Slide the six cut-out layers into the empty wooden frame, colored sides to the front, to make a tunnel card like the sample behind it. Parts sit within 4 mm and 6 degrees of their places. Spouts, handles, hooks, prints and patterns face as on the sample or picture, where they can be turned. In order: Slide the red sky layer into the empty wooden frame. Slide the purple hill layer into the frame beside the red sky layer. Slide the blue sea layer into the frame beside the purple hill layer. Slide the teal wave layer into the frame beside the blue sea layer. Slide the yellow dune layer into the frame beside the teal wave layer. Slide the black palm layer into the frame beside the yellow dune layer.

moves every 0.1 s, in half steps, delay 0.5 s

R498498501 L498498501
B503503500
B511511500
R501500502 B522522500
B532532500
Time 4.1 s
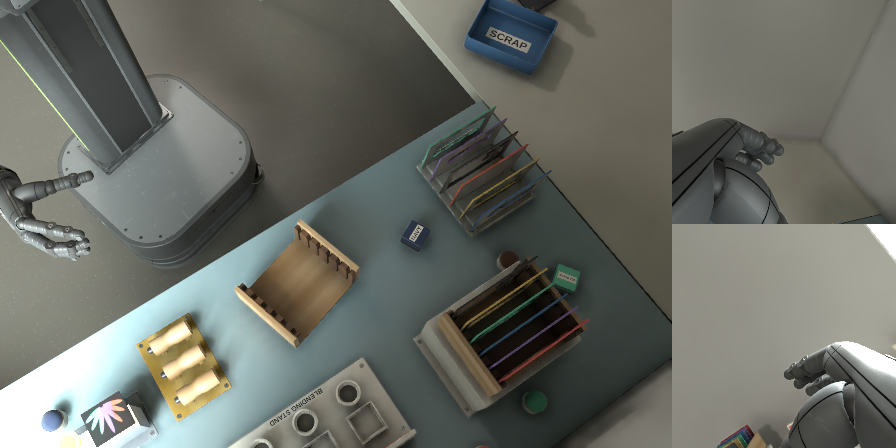C569 R421688330599504512513471405080t513490603i518589604m503590605r489590602l476588586e320733379 L513656415546550426414502449081t513510603i518411604m503411605r489410602l476412586e475617507

B539539500
B542542500
B542542500
B538539500
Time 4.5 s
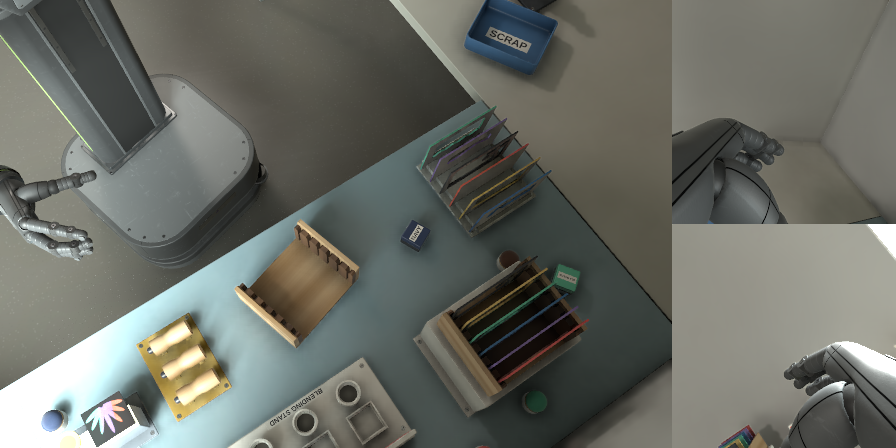C569 R427688330599503512512472405080t513490603i518589604m503590605r489590602l476588586e326733379 L520655416546550427414503448081t513510603i518411604m503411605r489410602l476412586e481617507

B531532500
B522522500
B512511500
hold
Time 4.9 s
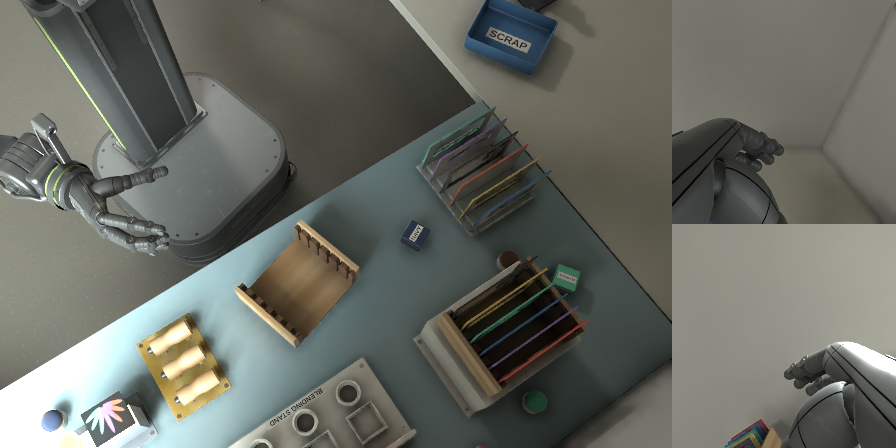C569 R452688331599504512513472405080t513490603i518589604m503590605r489590602l476588586e350733381 L544656417545550427414502448081t513510603i518411604m503411605r489410602l476412586e505617508

hold
hold
L504502503
hold
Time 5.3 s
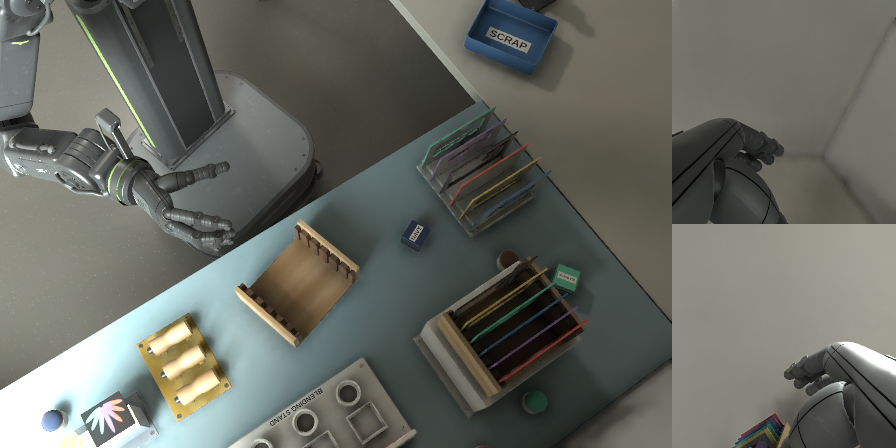C569 R466688332599504512513471405080t513490603i518589604m503590605r489590602l476588586e363733382 L559656418545550426414502449081t513510603i518411604m503411605r489410602l476412586e519617510

hold
hold
hold
hold
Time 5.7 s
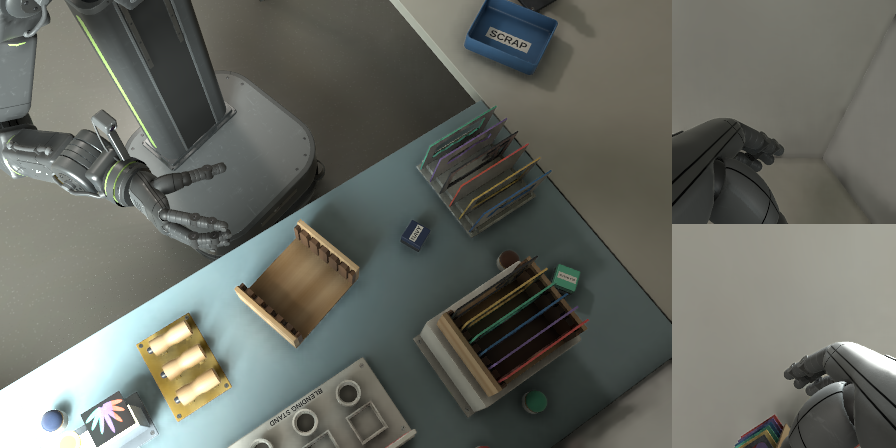C569 R465688332599504512513472405080t513490603i518589604m503590605r489590602l476588586e363733381 L557656418546550427414502449081t513510603i518411604m503411605r489410602l476412586e519617509

Ri499500500m500492500r500497501
Ri497500500m500471494r500480500l501490505
Ri496500500m501454476r501451484l504464503
Ri496500500m502459464r502450462l506447484
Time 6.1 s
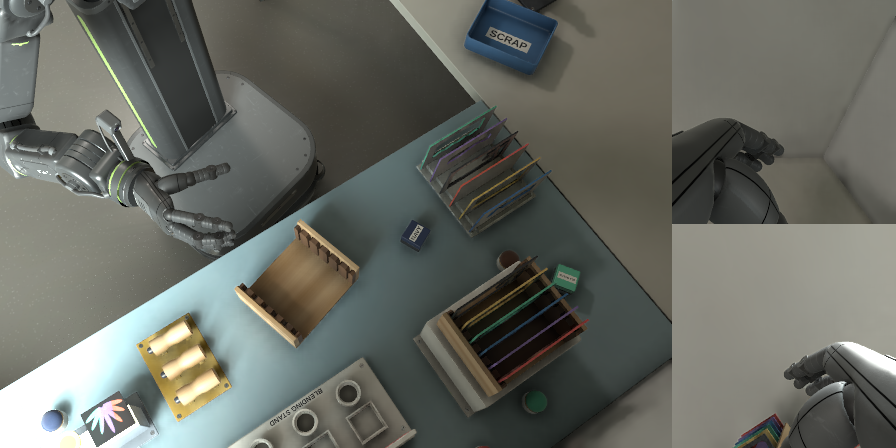C569 R465688332599504512513472405080t513490603i518589604m503590605r489590602l476588586e364733381 L557656418546550427414502449081t513510603i518411604m503411605r489410602l476412586e519617509

Rm502478468r502469458l504459461
Rl502483463
Rm500498493l500499481
Rm500500496r500500495l500501495
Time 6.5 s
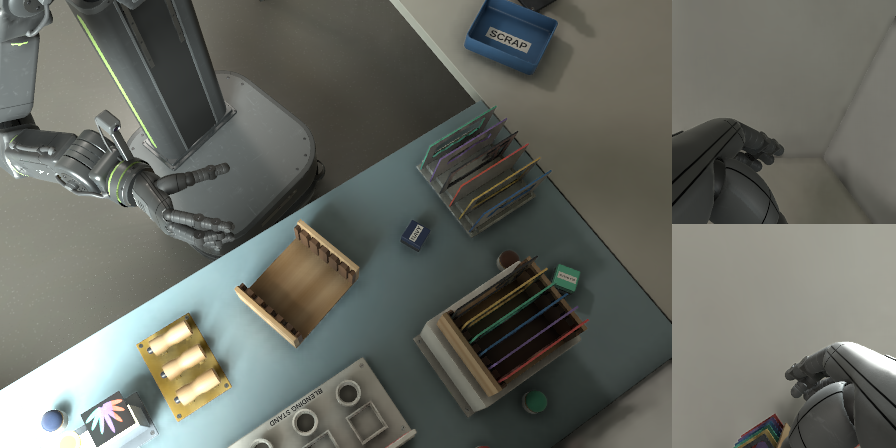C569 R465688332599504512513472405067t513490603i514589604m503549590r490551595l479562592e364733381 L558656418545550427414502449081t513510603i518411604m503411605r489410602l476412586e519617509

Rm500500497r500501496l500500498
R508502502502498499500r500500498
R525506505506494499500r500500499
R552510509513488500500
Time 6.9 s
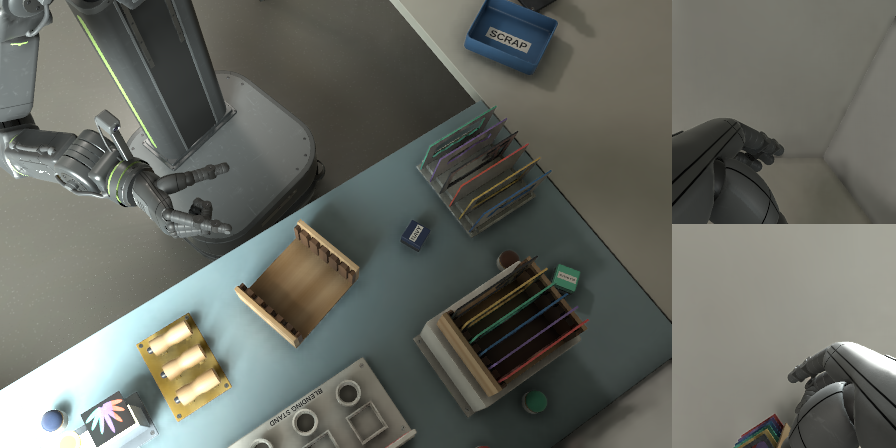C569 R465688332599504512513472405060t513489603i513589604m505536565r492533559l482533552e364733381 L558656418546550427414502449081t513510603i518411604m503411605r489410602l476412586e519617509

R584514517520480503500e562510458
R615516530523474506500e584508444
R640518546526468511500e602500432
R659516565525462516500e618490424
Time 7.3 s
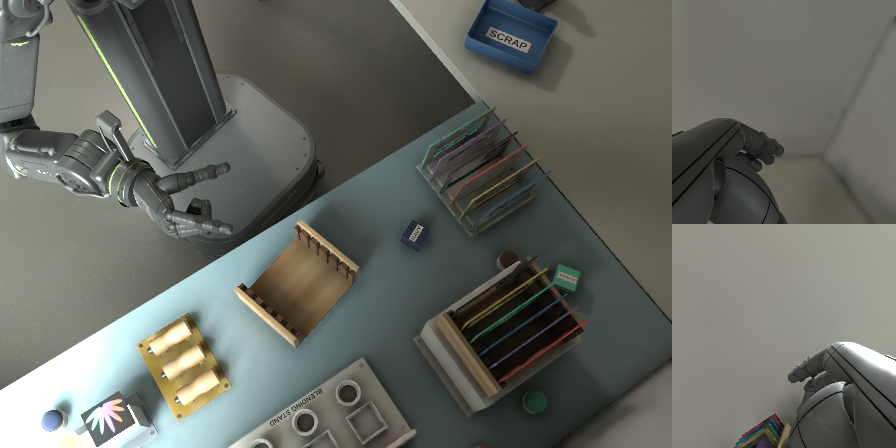C569 R467689332599503514514473405060t513489603i513589604m505537563r492533556l482533551e365733381 L557656418546550427414502449081t513510603i518411604m503411605r489410602l476412586e519617509

R671514584519458524500e628474416
R672514599512458532500e635456413
R664518608504462541500e635438413
R647524606493468547500e630422416
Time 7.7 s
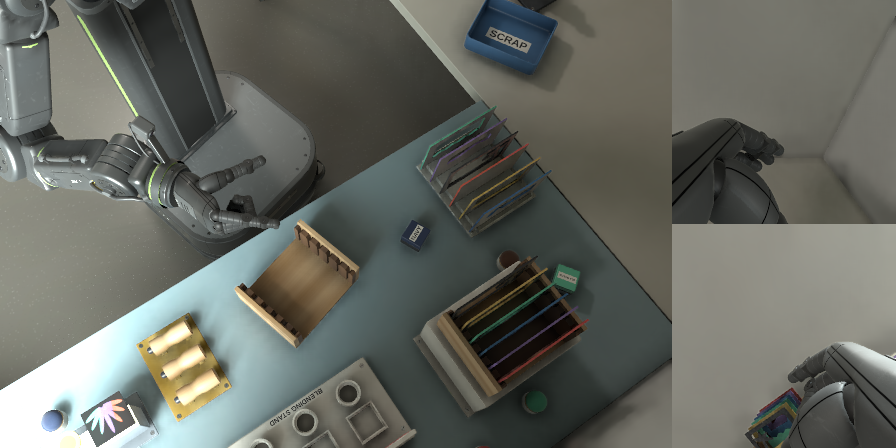C569 R487692338595503530530488405060t513489603i513589604m505537563r492533556l482533551e378735373 L558656418546550427414502448081t513510603i518411604m503411605r489410602l476412586e519617509

R624528593485476549500e620408423
R599532572479484550500e607400432
R576532546472494546500e593398444
R557530522470500541500e575402454
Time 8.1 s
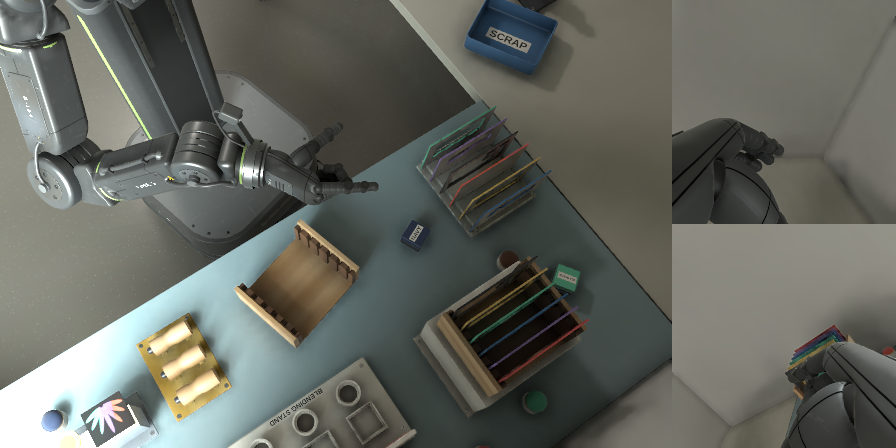C569 R516695355584517552552502415060t513489603i513589604m505537563r492533556l482533551e401729359 L558656418546550427414502448081t513510603i518411604m503411605r489410602l476412586e519617509

R539524502470506534500e559414466
R525518491476506527500e544430477
R515510490483506518500e528452485
hold
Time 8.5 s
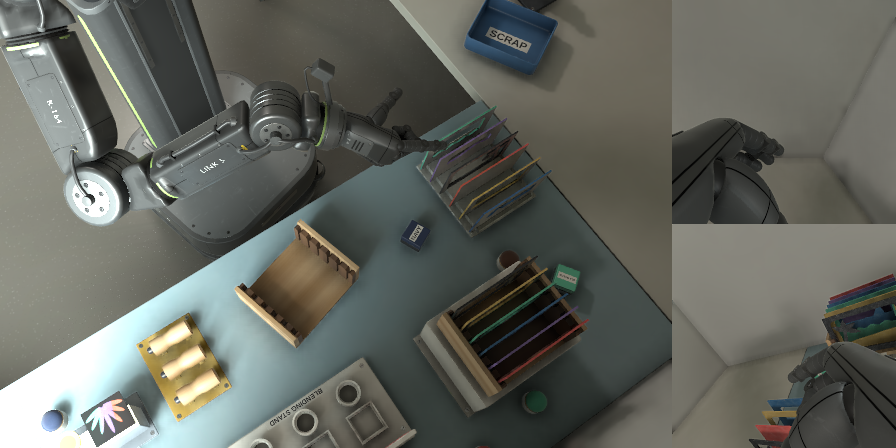C569 R532701367572542556558507419060t513489603i513589604m505537563r492533556l482533551e420714348 L558656418546550427414502448081t513510603i518411604m503411605r489410602l476412586e519617509

R501500497
hold
hold
hold
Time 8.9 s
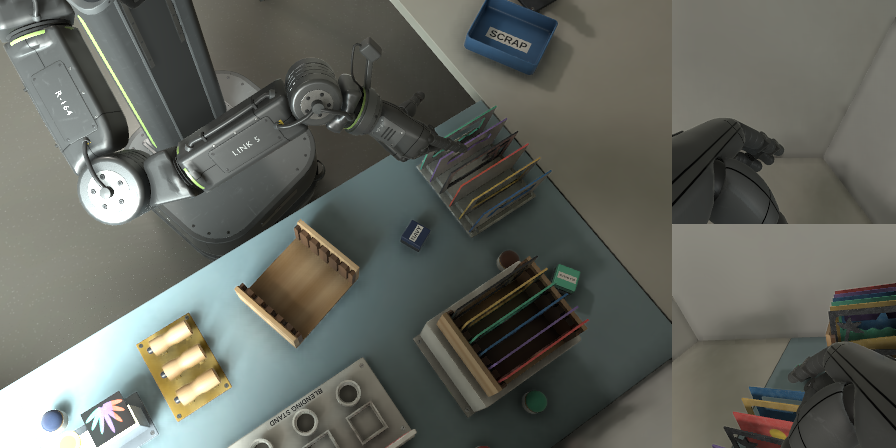C569 R538706366565561546555504416060t513489603i513589604m505537563r492533556l482533551e428702343 L558656418546550427414502448081t513510603i518411604m503411605r489410602l476412586e519617510

hold
R496496500
R494496501
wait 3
R502508495t500504501i500492501
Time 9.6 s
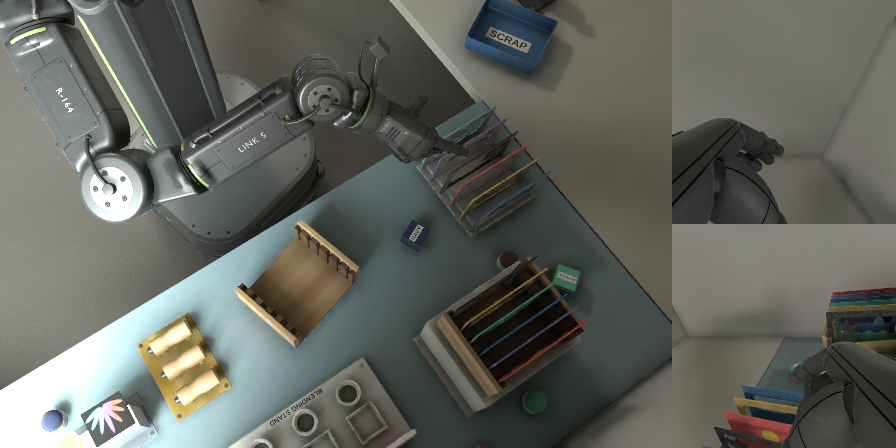C569 R538706366564563544554504416060t513489603i513589604m505537563r492533556l482533551e429700343 L558656418545550427414502449081t513510603i518411604m503411605r489410602l476412586e519617510

R505518488t500509501i500486501
R510536477t500511501i500485501
R514550467t500513500i500487500
R518562461t500512500i500487500
R519564458t500512500i500488500
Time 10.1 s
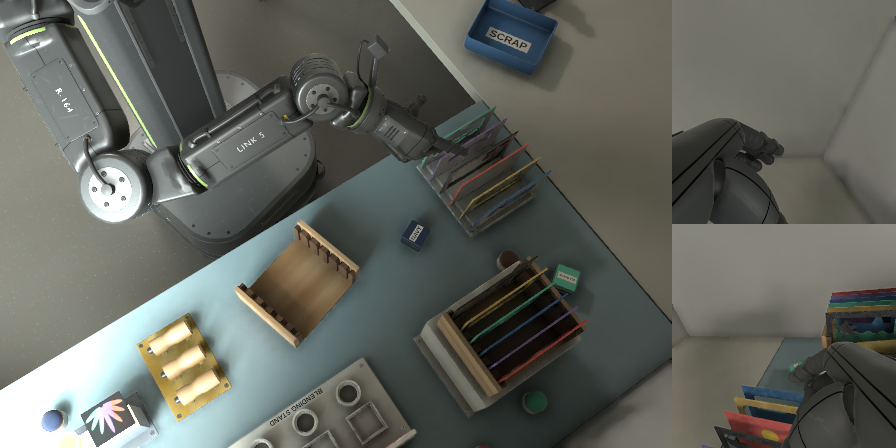C569 R538706366564563544554504416058t513490604i513586604m505537563r492533556l482533551e428700343 L558656418545550427414502449081t513510603i518411604m503411605r489410602l476412586e519617510

R519564458499500498500t500512500i500488500e502512508
R519562458t500510500i500488500
R515550465t500509500i500492500
R509536475t500510500i500495500
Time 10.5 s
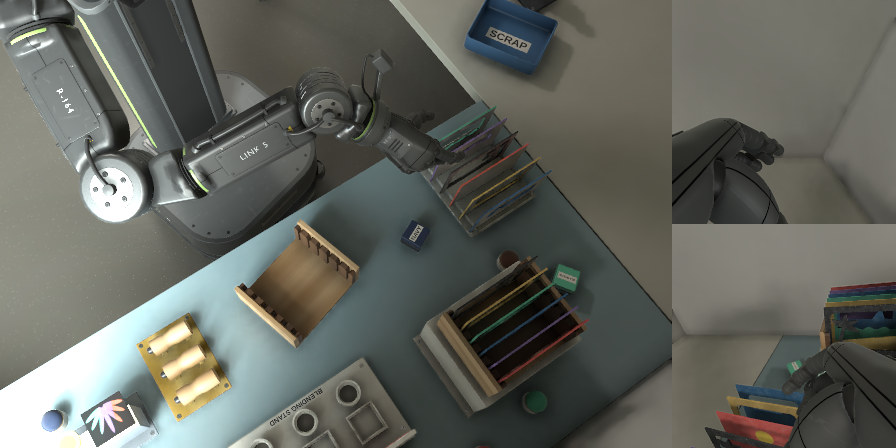C569 R540712362564563544554504416037t513504605i513570605m505537563r492533556l482533551e428703344 L558656418545550427414502449081t513510603i518411604m503411605r489410602l476412586e519617510

R504520486t500506500i500499500
Rt501510497i502487496m500500499r500500499l501500499
Rt500501500i500498500m500501500r500501500
Rt500503499i500498499m501500500
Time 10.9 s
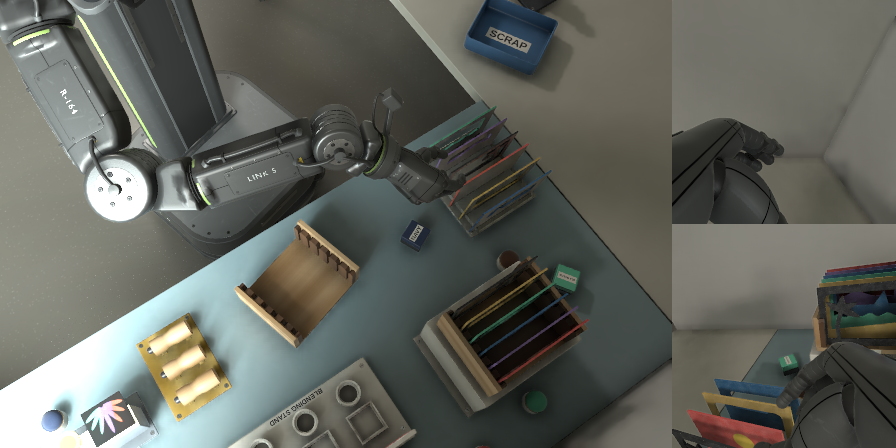C569 R545724354564563545555504416014t513518605i513554605m505536563r492533556l482533551e429705345 L558656418545550427414502449081t513510603i518411604m503411605r489410602l476412586e519617510

Rt501517494i502487494m500500498r500500498l500501499
Rt499500501i499503501m500499500r500499500l500500501
R499506503t500502500i500499500r500499500l500500501
R500514504t500498501i500503501m500500498r500500498l500500498
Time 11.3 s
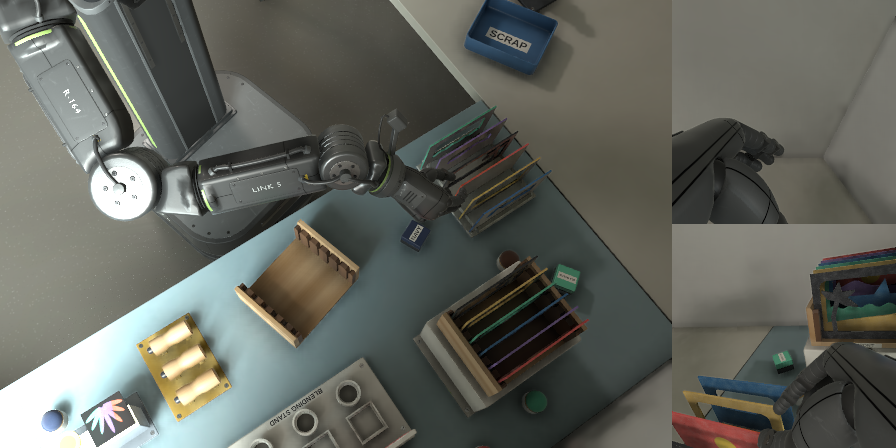C569 R545727352564563544555504416001t513527603i514546604m505536562r492533555l482533550e429705346 L558656418545550427414502449081t513510603i518411604m503411605r489410602l476412586e519617510

R504524507t500497501i499505501m500501500r500501500l500500499
R507526510i499506502l500500501
R511524512m500500502
R514520513r500500501l500500501
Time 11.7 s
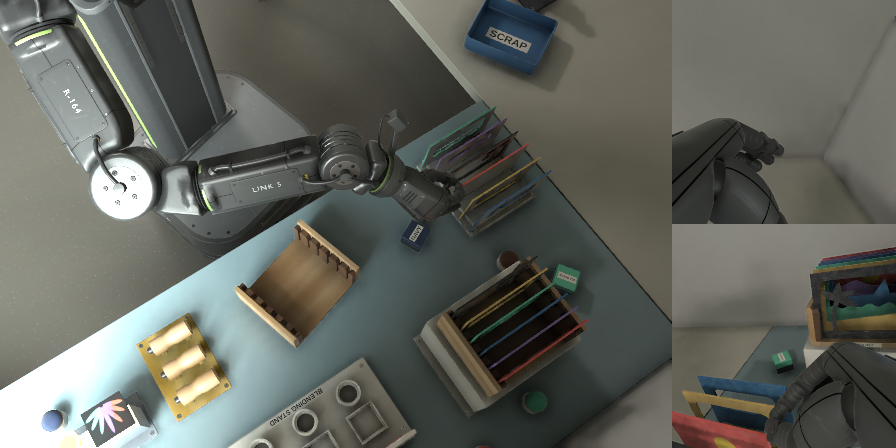C569 R545727352564563544554504416000t513531603i514545604m505536562r492533555l482533550e429706346 L558656418545550427414502449081t513510603i518411604m503411605r489410602l476412586e519617510

R515516510
R512512510
R506508508
hold
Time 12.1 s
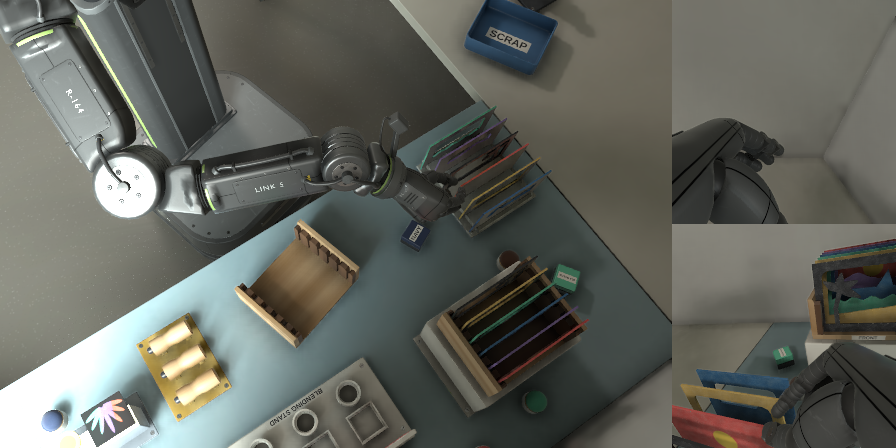C569 R547731353564563544554504416002t513529604i513550605m505537562r492534555l482533550e430707348 L558656418545550427414502449081t513510603i518411604m503411605r489410602l476412586e519617510

R498500501
hold
hold
Rt500505500i501495500
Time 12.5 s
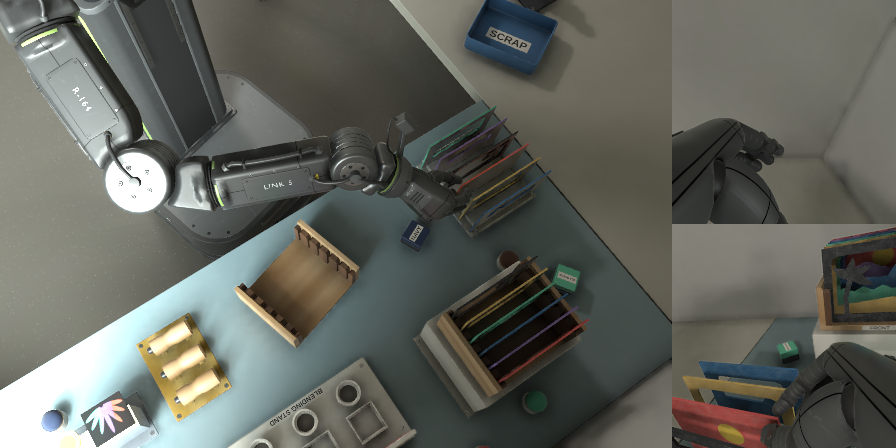C569 R549734355564563544555504416003t513528604i513550605m505537563r492534555l482533550e433708350 L558656418545550427414502449081t513510603i518411604m503411605r489410602l476412586e519617510

hold
Rt500505500i501494500
Rt500505500i500495499
R497492499500502500500t500503500i500497499
R499478498502504499500t500503499i500496499m500500499r500500499l500500499
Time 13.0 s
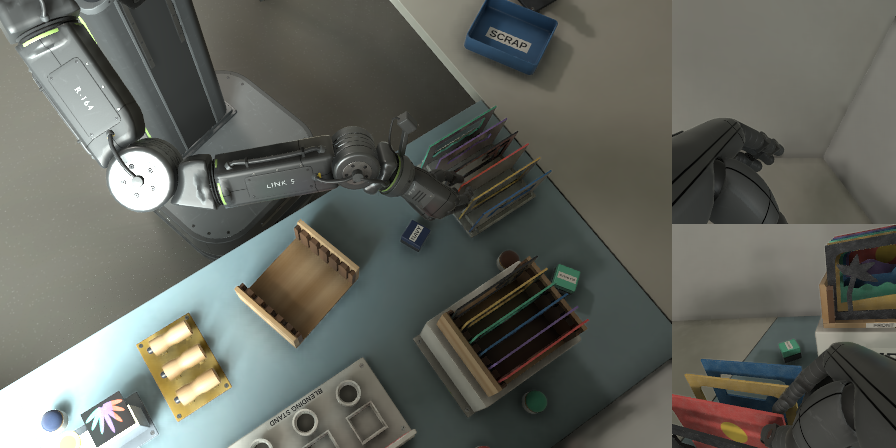C569 R550734355564563544554504416001t513529604i513549606m505537563r492534555l482533550e433709351 L558656418545550426414502449081t513510603i518411604m503411605r489410602l476412586e519617510

R498452496506506494500m500500498r500500498l500500498e500486491
R496424493510508493500e499480485
R488398486509508491500m500500498r500500498e493470474
R477380478508506494500e487460466
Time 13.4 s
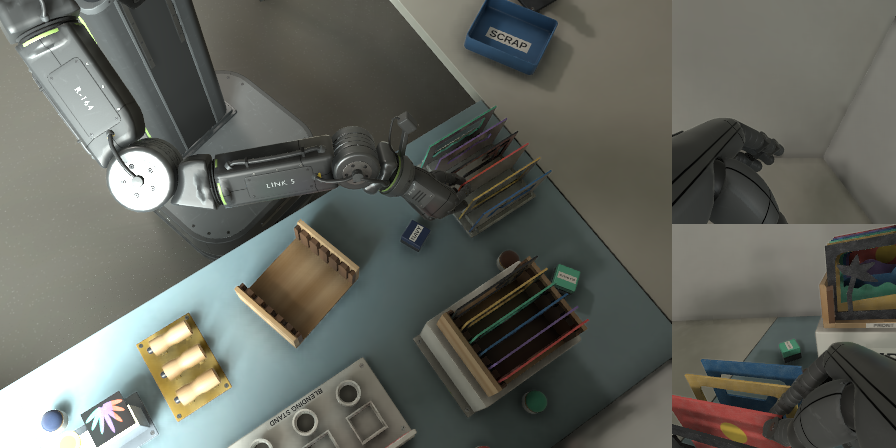C569 R550734355564563544554504416000t513533605i514545606m505537563r492534555l482533550e433709351 L558656418545550426414502449081t513510603i518411604m503411605r489410602l476412586e519617510

R456388464504502495500e468456456
R430412444501496497500
R408448429501492497500
R393480418501488497500
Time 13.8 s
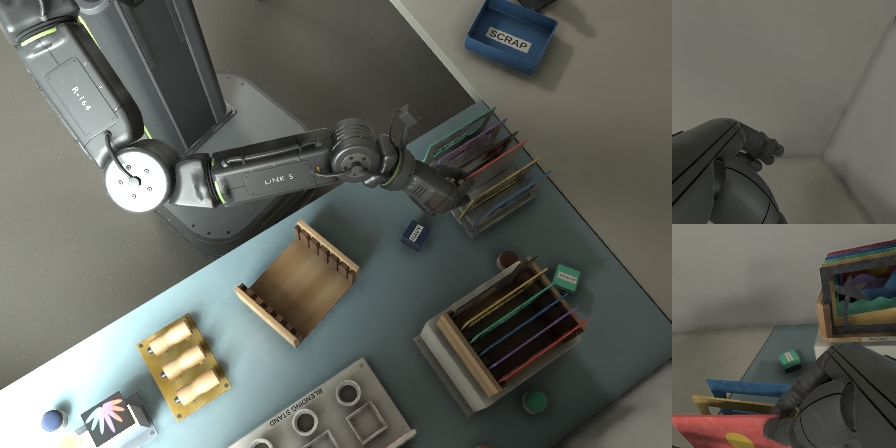C569 R549721354569558544550506414000t512532605i514544606m505537560r492534553l482533548e432706348 L558656418545550427414502449081t513510603i518411604m503411605r489410602l476412586e519617510

R387500415500486496500
R384510414500486496500e381476463
R384512414500486496500
R384514414499488498500
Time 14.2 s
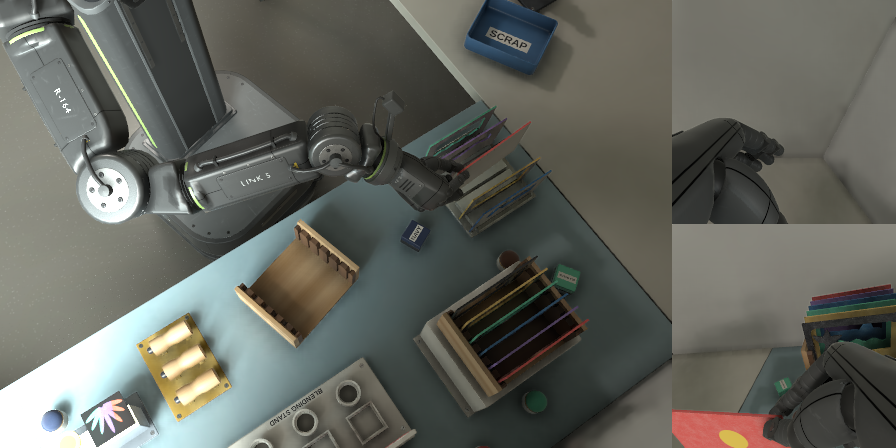C569 R540707346569557545551506414000t512532605i514544606m505537560r492534553l482533548e424699340 L558656418545550426414502449081t513510603i518411604m503411605r489410602l476412586e519617510

R386514413499488498500
R386512413501488497500
R387510415500486496500
R387512415500486496500
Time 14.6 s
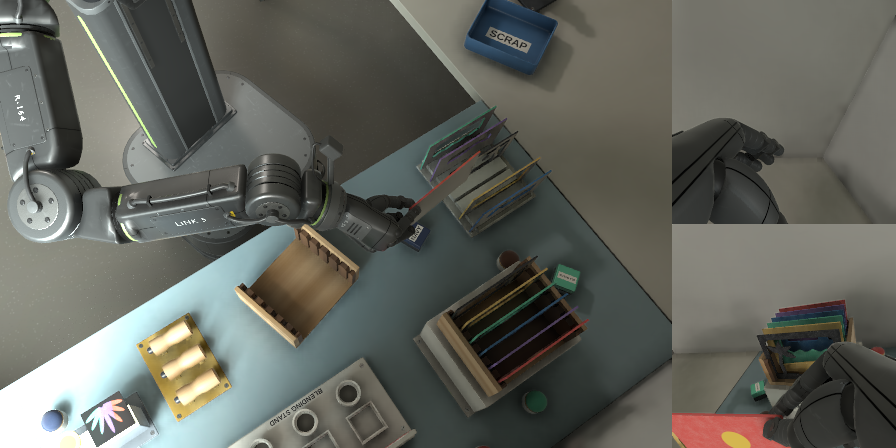C569 R521708331567555550558504418000t512532605i514544606m505537560r492534553l482533548e403696333 L558656418545550426414502449081t513510603i518411604m503411605r489410602l476412586e519617510

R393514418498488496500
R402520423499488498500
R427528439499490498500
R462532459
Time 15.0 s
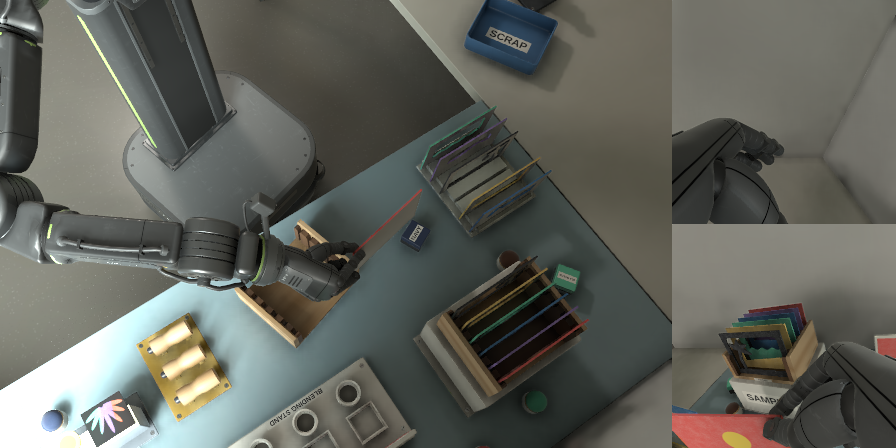C569 R501710316564554555563504423000t512532605i514544606m505537560r492534553l482533548e387692332 L558656418545550426414502449081t513510603i518411604m503411605r489410602l476412586e519617510

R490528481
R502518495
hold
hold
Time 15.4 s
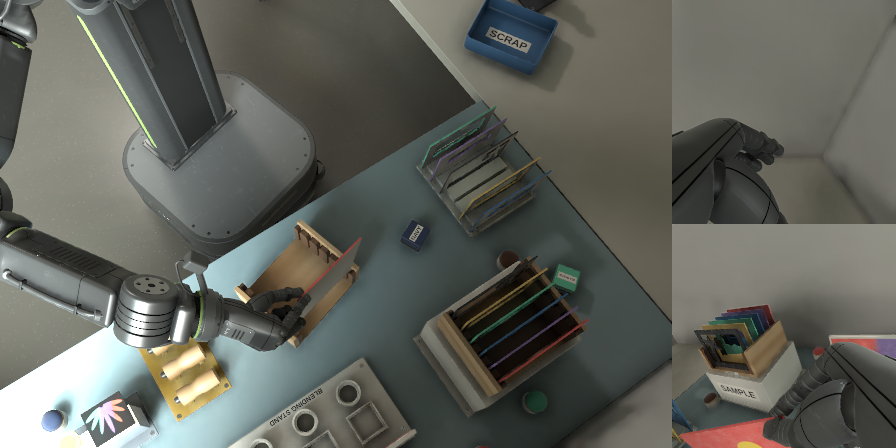C569 R483715302561553559569502428000t512532605i514544606m505537560r492534553l482533548e379693334 L557656417545550427414502449081t513510603i518411604m503411605r489410602l476412586e519617510

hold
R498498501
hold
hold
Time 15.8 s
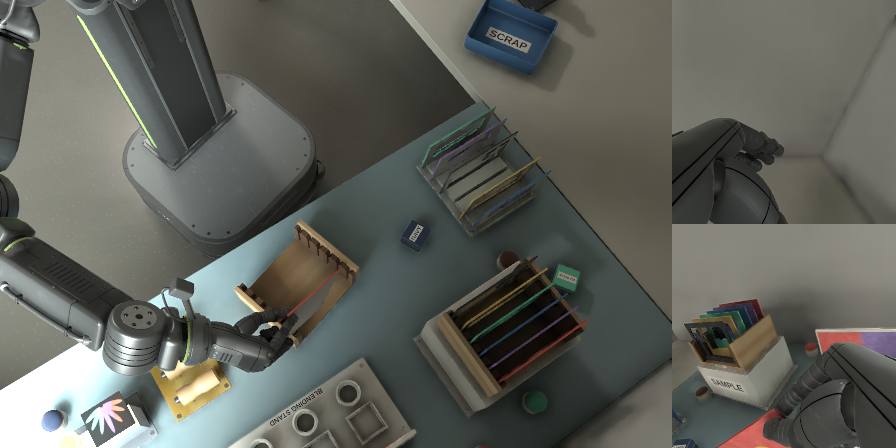C569 R483718300560553560569502428000t512532605i514544606m505537560r492534553l482533548e380695335 L558656417545550427414502449081t513510603i518411604m503411605r489410602l476412586e519617510

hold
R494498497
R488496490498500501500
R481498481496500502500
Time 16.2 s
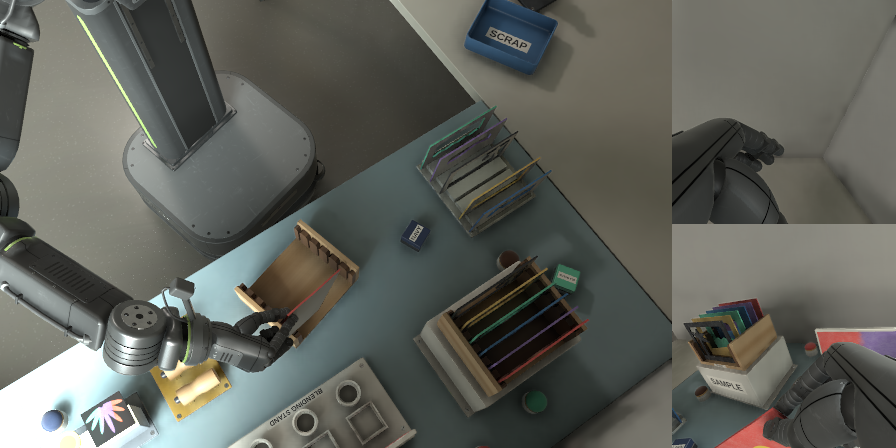C569 R483718300560553559569502428000t512532605i514544606m505537560r492534553l482533548e380695335 L557656417546550427414502449081t513510603i518411604m503411605r489410602l476412586e519617510

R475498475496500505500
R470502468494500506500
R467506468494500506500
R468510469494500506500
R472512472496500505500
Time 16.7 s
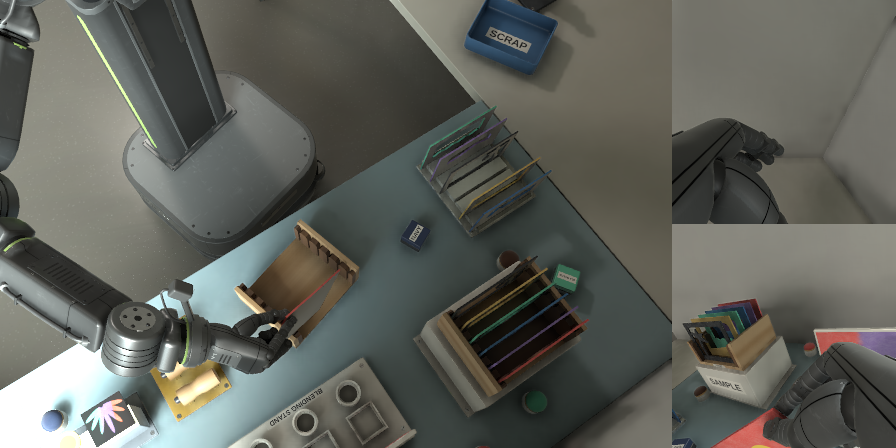C569 R482718299560554559569502428000t512532605i514544606m505537560r492534553l482533548e380695335 L558656418546550427414502449081t513510603i518411604m503411605r489410602l476412586e519617510

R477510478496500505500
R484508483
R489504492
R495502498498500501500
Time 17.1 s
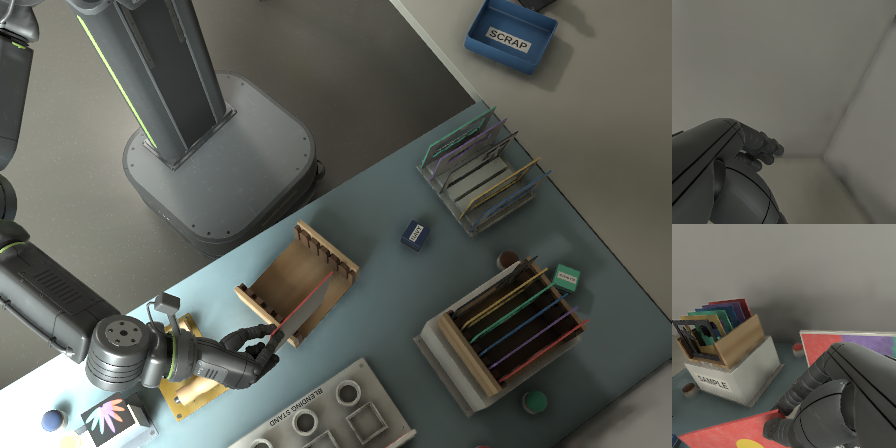C569 R477718293558557557569501428000t512532605i514544606m505537560r492534553l482533548e380694334 L557656418546550427414502449081t513510603i518411604m503411605r489410602l476412586e519617510

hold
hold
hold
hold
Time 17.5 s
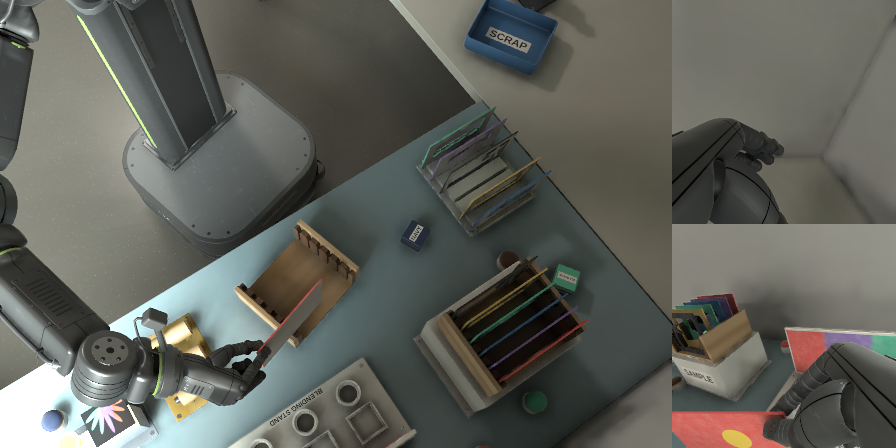C569 R474721289557560556569501428000t513532605i514544606m505537560r492534553l482533548e380694334 L557656417546550427414502449081t513510603i518411604m503411605r489410602l476412586e519617510

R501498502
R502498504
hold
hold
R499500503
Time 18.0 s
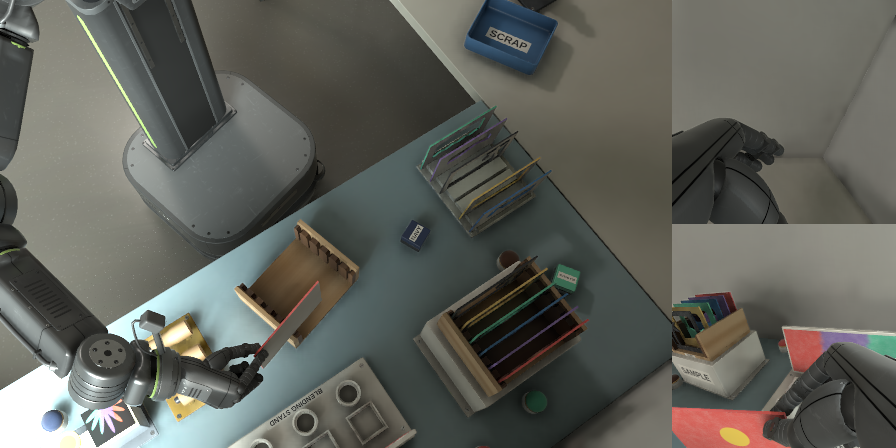C569 R473721289557560556569501428000t513532605i514544606m505537560r492534553l482533548e380694334 L557656418546550427414502449081t513510603i518411604m503411605r489410602l476412586e519617510

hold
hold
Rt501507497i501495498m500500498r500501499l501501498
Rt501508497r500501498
